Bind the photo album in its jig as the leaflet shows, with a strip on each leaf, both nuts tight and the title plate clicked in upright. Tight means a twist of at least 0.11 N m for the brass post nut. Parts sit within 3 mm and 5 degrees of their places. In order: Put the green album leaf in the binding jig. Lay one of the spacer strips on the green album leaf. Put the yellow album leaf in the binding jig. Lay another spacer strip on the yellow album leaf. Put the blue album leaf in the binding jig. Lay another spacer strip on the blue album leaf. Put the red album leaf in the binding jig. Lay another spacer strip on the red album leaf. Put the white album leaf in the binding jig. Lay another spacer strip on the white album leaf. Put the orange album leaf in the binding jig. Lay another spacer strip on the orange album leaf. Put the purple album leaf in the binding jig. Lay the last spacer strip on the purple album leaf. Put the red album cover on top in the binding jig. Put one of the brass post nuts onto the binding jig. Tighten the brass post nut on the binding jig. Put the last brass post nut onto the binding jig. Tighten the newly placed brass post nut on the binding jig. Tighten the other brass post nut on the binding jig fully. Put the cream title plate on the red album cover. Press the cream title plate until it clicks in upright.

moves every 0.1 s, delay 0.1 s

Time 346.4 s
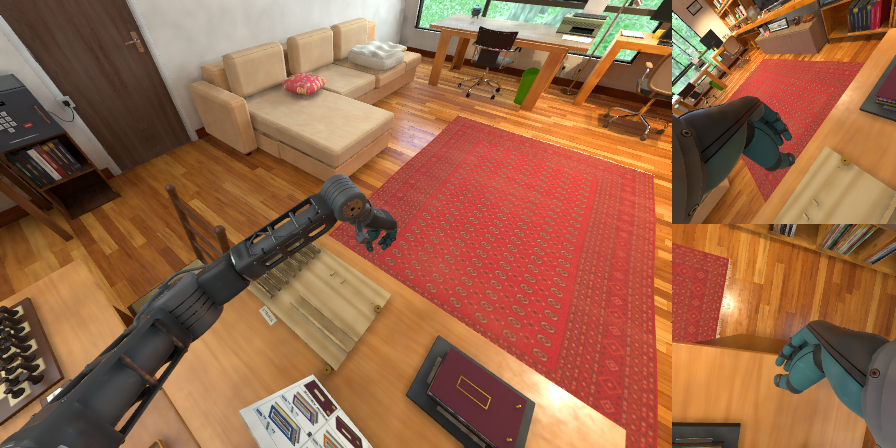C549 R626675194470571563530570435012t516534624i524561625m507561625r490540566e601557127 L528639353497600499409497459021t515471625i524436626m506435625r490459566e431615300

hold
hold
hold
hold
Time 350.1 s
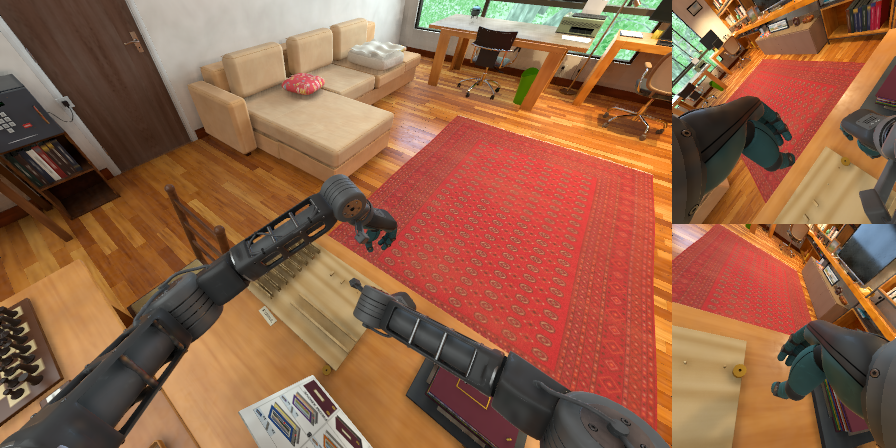C549 R538686328498600500589502546035t515522624i524572625m507572625r490540566e576607253 L527639353498600499409497458021t515471625i524436626m506435625r490459566e431615300

R496503507
R499501502500499500500
hold
hold
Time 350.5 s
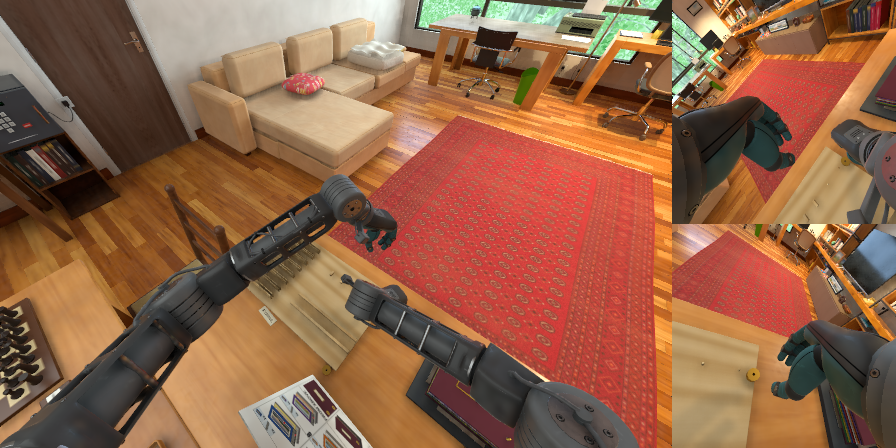C549 R535687332500600500586500551035t515522624i524572625m507572625r490540566e571607255 L527639353498600499409497458021t515471625i524436626m506435625r490459566e431615300

R499503503
R496507506
R492512511
R490517514e473513501
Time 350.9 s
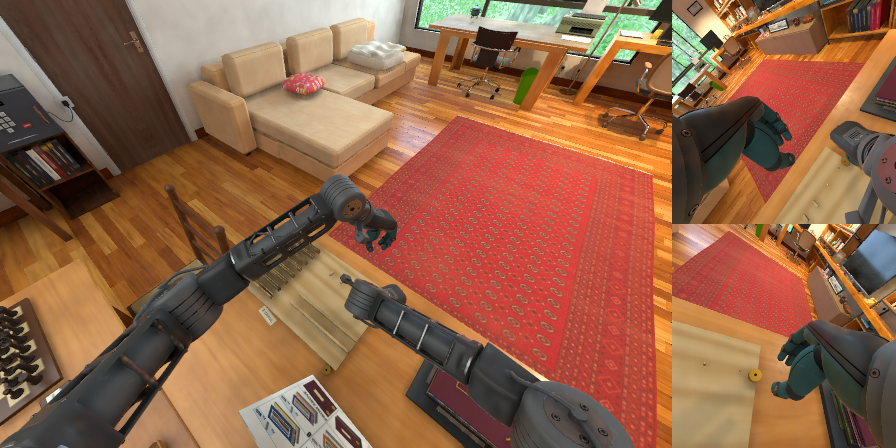C549 R535689333500600500586500551035t515522624i524572625m507572625r490540566e569608256 L527639353498600499409497458021t515471625i524436626m506435625r490459566e431615300

R492519512e473517498
R494518507e478515498
R498513503
R500508502
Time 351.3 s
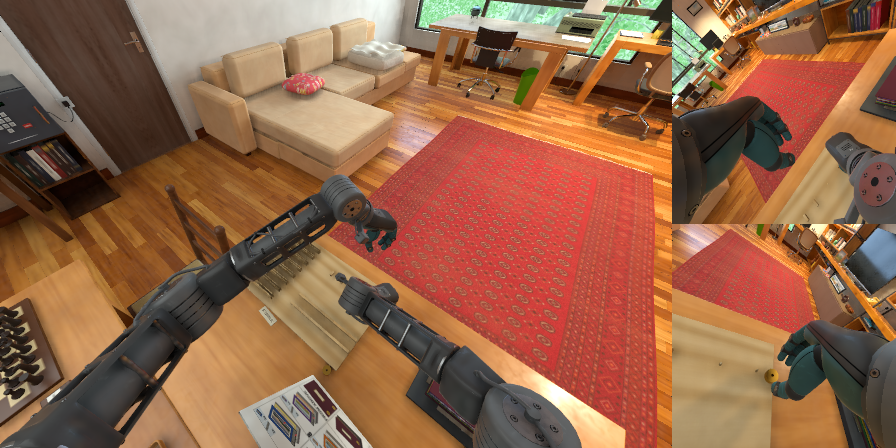C549 R531696338499600499586501550035t515522624i524572625m507572625r490540566e558614256 L527639353498600499409497458021t515471625i524436626m506435625r490459566e431615300

R501504501
R500502500
hold
hold
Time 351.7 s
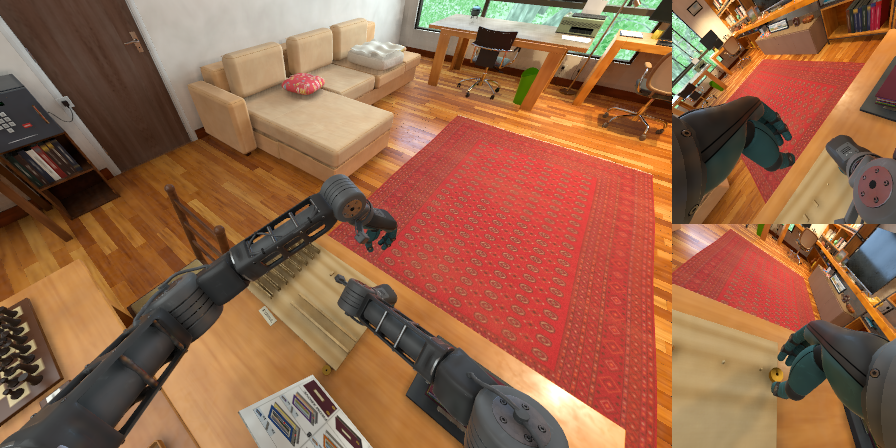C549 R531698338500600500586501551035t515522624i524572625m507572625r490540566e556614255 L527638353498600499409497458021t515471625i524436626m506435625r490459566e431615300

hold
R501501500
R502503500
R502504500
R502503500
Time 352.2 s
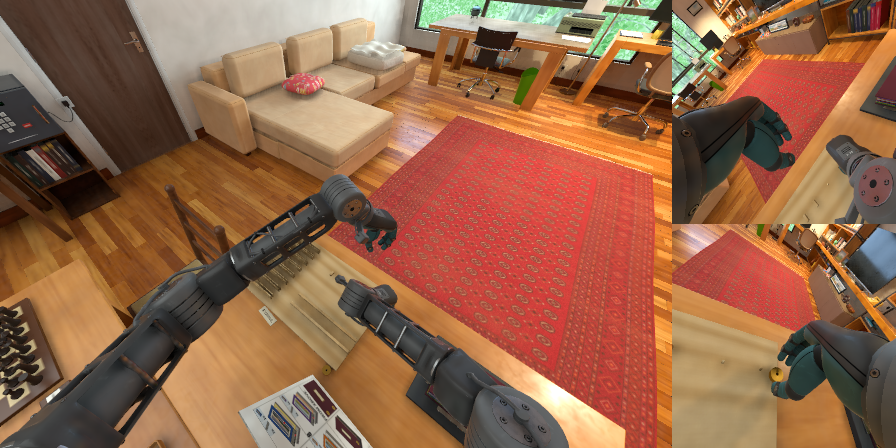C549 R532699338500600500586501551035t515522624i524572625m507572625r490540566e557615255 L527638353498600499409497458021t515471625i524436626m506435625r490459566e431615300

hold
R501501500
hold
hold
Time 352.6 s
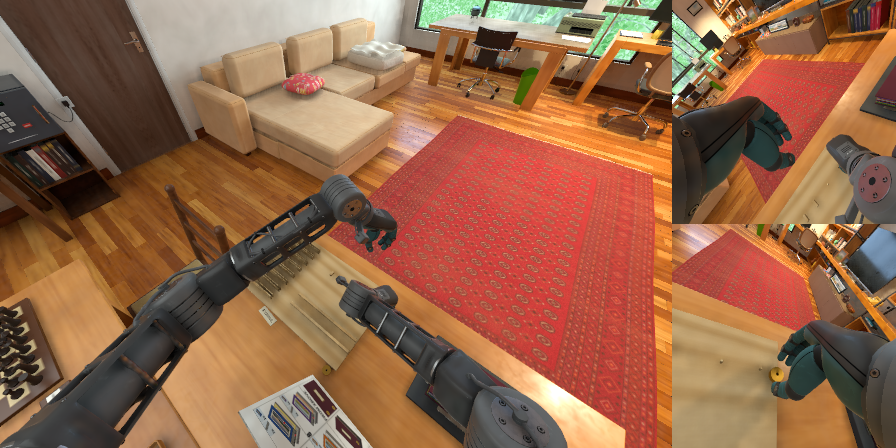C549 R532700338500600500586501551035t515522624i524572625m507572625r490540566e556615255 L527638353498600499409497458021t515471625i524436626m506435625r490459566e431615300

R500500500
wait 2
R501501500
R501502500500500499500
R501504500
R500505500
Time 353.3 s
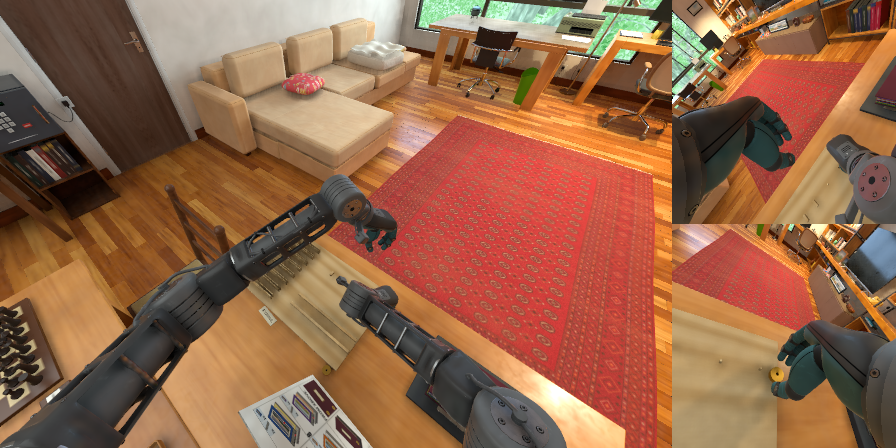C549 R533700338500600500586500550035t515522624i524572625m507572625r490540566e556615255 L527638353498600499409497458021t515471625i524436626m506435625r490459566e431615300

R501506500
R500506500
R499506500
R499505500
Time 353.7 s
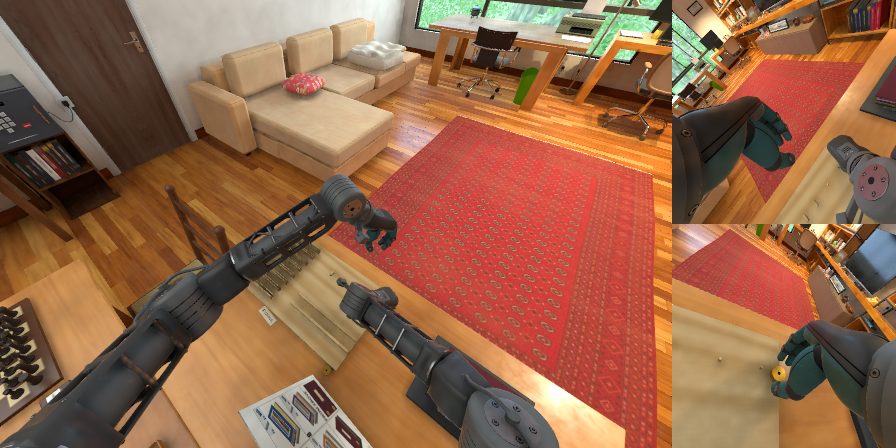C549 R533703338500600500586500551035t515522624i524572625m507572625r490540566e554616255 L527638353498600499409497458021t515471625i524436626m506435625r490459566e431615300

R500505500
R501506500
R500500500
hold
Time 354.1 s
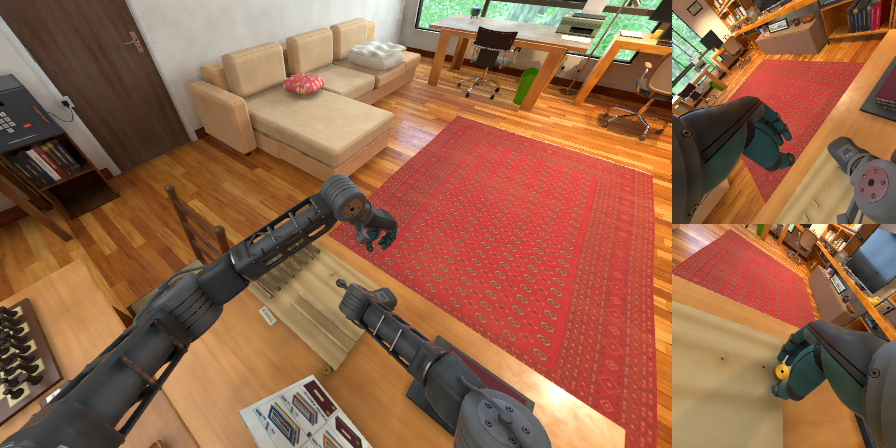C549 R533704339500600500586500551035t513521624i524572625m507572625r490540566e553617255 L527638353498600499409497458021t515471625i524436626m506435625r490459566e431615300

hold
hold
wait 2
Rt501505500i500496500m500495500
hold
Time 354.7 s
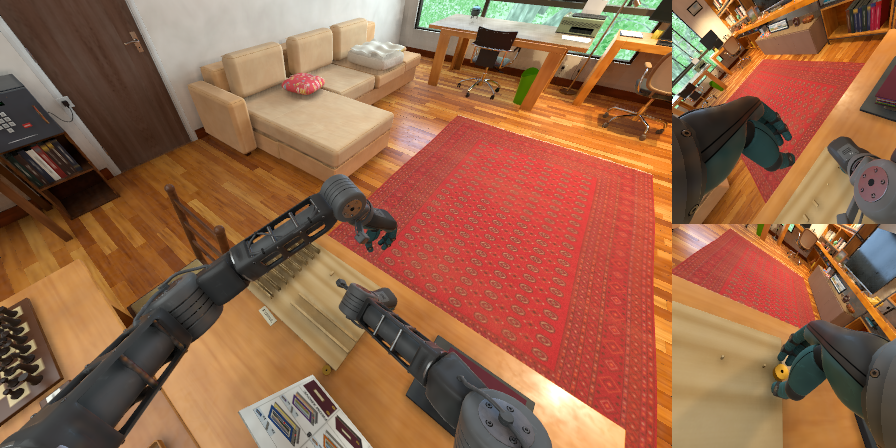C549 R533704338500600500586500551035t515522624i524572625m507572625r490540566e553617255 L527638353498600499409497458021t515471625i524436626m506435625r490459566e431615300

R501500500i500496500m500495500
Rt500504500i500496500m500495500
Ri500496500m500495500
Rt500503500i500496500m500495500
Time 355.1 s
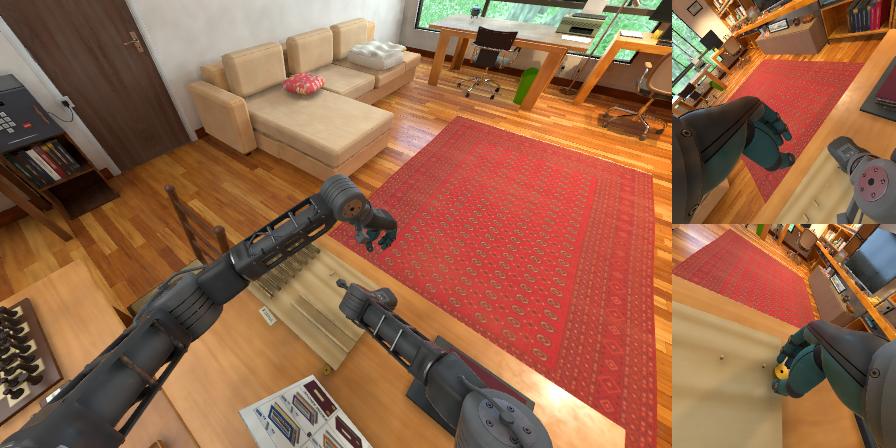C549 R533704338500600500586500551025t515526624i524567625m507566625r490540566e553617255 L527638353498600499409497458021t515471625i524436626m506435625r490459566e431615300

Rt500504500i500496500m500495500
Rt500504500i500496500m500495500
Rt500499500i500495500m499500500
Rt500504499i499499500m499498499
